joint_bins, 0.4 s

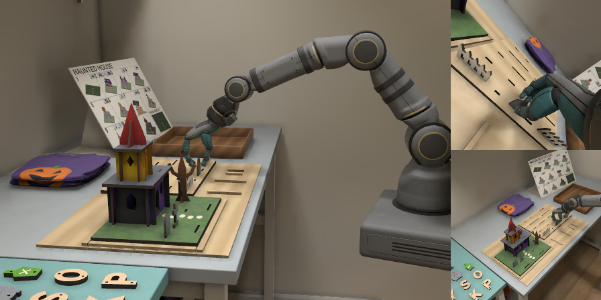R joints -14 29 -1 85 5 29 -7, 600 145 49, 0 0 -100, 96 28 0, 16, tips 12 25 104, 18 54 105, 3 54 105. Torso joints 401. Base. Camera -58 1367 415, 42 -88 -23, -90 -43 -1

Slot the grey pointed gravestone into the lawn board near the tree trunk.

128 128 128 128 128 128 127 38 128 131 128 128 126 128 128 125 128 128 128 128 128
